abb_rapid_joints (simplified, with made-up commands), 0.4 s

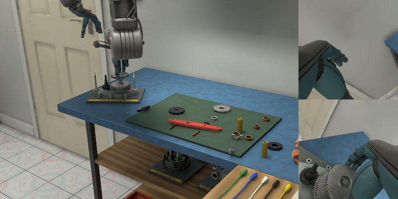R joints -9 17 -64 106 -14 -51 24, 211 86 913, 0 1 -100, 69 73 1, 68, tips 15 4 124, 24 87 125, 7 87 125, -10 43 56. L joints -9 104 -56 120 -26 -29 130, 299 491 1012, 1 0 -100, -99 -17 -1, 96, tips 15 12 123, 21 -106 124, 4 -106 125, -13 -107 122. Torso joints 603. Base. Camera -648 -1366 1473, 53 76 -38, 81 -59 -5
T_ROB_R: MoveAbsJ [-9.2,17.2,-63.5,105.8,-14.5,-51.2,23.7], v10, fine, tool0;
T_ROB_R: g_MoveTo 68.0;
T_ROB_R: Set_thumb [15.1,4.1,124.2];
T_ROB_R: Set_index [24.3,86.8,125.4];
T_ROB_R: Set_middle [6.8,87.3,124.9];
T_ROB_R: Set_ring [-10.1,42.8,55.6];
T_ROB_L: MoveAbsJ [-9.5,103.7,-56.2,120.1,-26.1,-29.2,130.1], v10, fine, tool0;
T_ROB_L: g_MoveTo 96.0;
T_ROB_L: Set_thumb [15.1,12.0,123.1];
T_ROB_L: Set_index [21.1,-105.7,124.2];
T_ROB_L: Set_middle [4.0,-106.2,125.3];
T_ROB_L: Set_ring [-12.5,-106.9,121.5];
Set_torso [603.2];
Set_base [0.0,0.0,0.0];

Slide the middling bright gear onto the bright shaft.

T_ROB_R: MoveAbsJ [-8.8,16.4,-63.7,100.9,-15.3,-47.2,25.1], v80, fine, tool0;
T_ROB_R: g_MoveTo 53.0;
T_ROB_R: Set_thumb [16.1,33.2,121.0];
T_ROB_R: Set_index [22.8,73.4,124.7];
T_ROB_R: Set_middle [6.6,74.2,122.9];
T_ROB_R: Set_ring [-10.0,42.8,55.5];
T_ROB_L: MoveAbsJ [-9.5,103.5,-56.2,120.0,-26.1,-29.2,130.0], v10, fine, tool0;
Set_base [-0.1,0.1,0.0];
